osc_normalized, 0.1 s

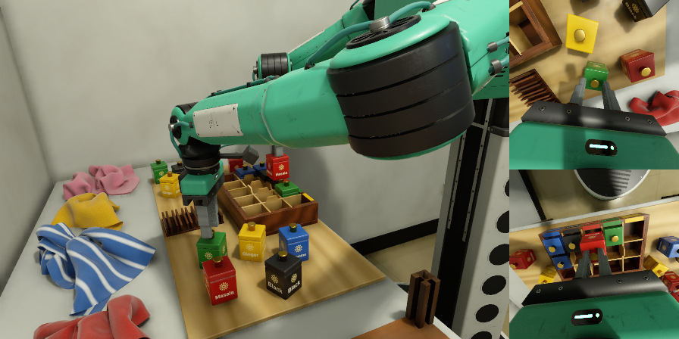R 423 -73 922, 0 0 -100, -30 96 0, 15. L 592 176 856, 0 -1 -100, 26 97 -1, 32. Base. Camera 527 753 1187, -5 -93 -35, -100 7 -6

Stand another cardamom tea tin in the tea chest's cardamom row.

[0.000, -0.001, -0.063, 0.000, 0.000, 0.000, 1.00, -0.001, 0.003, -0.025, 0.000, 0.000, 0.000, 0.42, 0.000, 0.000, 0.000]
